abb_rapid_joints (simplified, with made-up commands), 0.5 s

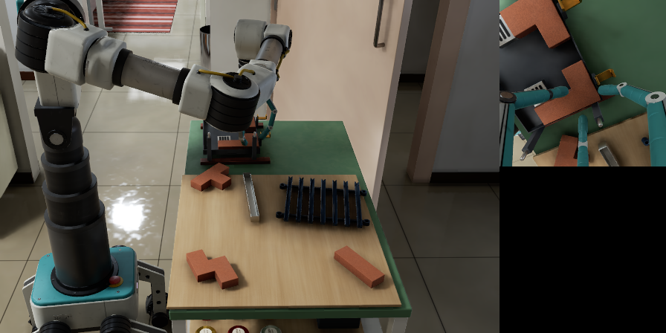R joints 78 23 -82 94 -105 92 -49, 496 22 67, 2 2 -100, 48 -88 -1, 52, tips 0 -32 198, 29 17 198, -27 16 198. Torso joints 311. Camera 264 -1342 840, 14 83 -53, 99 -16 2
MoveAbsJ [78.2,23.4,-81.5,94.1,-104.9,91.8,-49.5], v10, fine, tool0;
g_MoveTo 51.6;
Set_thumb [0.0,-31.6,197.7];
Set_index [29.4,17.0,198.4];
Set_middle [-26.6,15.8,198.2];
Set_torso [310.6];

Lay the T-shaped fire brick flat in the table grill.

MoveAbsJ [80.6,32.9,-76.8,109.9,-99.2,99.0,-21.9], v200, fine, tool0;
g_MoveTo 102.4;
Set_thumb [0.0,-60.0,199.5];
Set_index [52.1,30.2,199.5];
Set_middle [-52.0,29.9,199.3];
